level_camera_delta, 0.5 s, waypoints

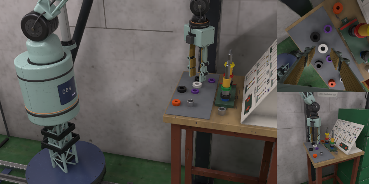R 245 723 1427, 0 100 0, 53 0 -85, 60. Base. Camera 1653, -3 49 87, 100 5 0

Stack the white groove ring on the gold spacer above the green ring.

R500537500
